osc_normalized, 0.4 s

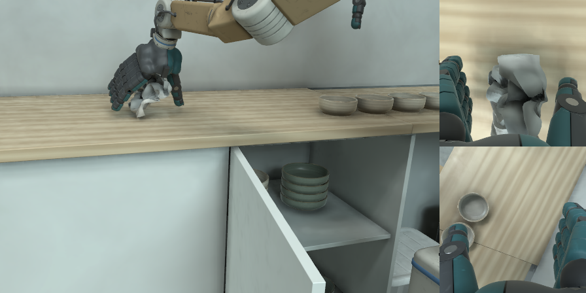R 698 35 1171, 8 42 -90, 86 43 28, 156, tips 0 -96 181, 43 93 184, 14 93 184, -14 93 184, -43 93 184. L 701 607 922, 48 17 -86, 9 -99 -14, 156, tips 0 97 180, 43 -94 184, 14 -94 184, -14 -94 184, -43 -94 184. Camera -563 826 1164, 90 -31 -29, -32 -95 3

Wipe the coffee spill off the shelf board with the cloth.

[0.000, 0.000, 0.000, 0.000, 0.000, 0.000, -1.00, 0.000, 0.000, 0.000, 0.000, 0.000, 0.000, 0.000, 0.000, 0.000, 0.000, 0.000, 0.000, 0.000, 0.000, 0.000, -0.031, -0.011, 0.093, 0.000, 0.000, 0.000, -1.00, 0.000, 0.000, 0.000, 0.000, 0.000, 0.000, 0.000, 0.000, 0.000, 0.000, 0.000, 0.000, 0.000, 0.000, 0.000]
